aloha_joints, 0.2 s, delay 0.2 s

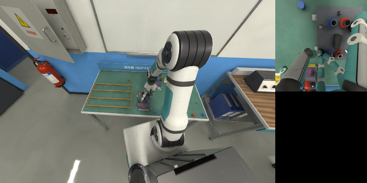R joints 11 18 129 0 32 -27, 452 -72 111, 0 0 -100, 96 28 0, 6, tips 0 -11 146, 112 -36 130, 8 8 146, -6 9 146, -112 -36 130. Torso joints 692. Base. Camera 10 168 828, 56 -16 -82, -27 -96 0
[0.186, 0.319, 2.255, 0.006, 0.567, -0.479, 0.04, 0.000, -0.011, 0.146, 0.112, -0.036, 0.130, 0.008, 0.008, 0.146, -0.006, 0.009, 0.146, -0.112, -0.036, 0.130, 0.692, 0.000, 0.000, 0.000]

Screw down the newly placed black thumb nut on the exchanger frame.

[0.191, 0.335, 2.256, 0.004, 0.551, 0.377, 0.05, 0.000, -0.012, 0.147, 0.113, -0.037, 0.129, 0.005, 0.011, 0.147, -0.007, 0.010, 0.147, -0.113, -0.037, 0.129, 0.692, 0.000, 0.000, 0.000]
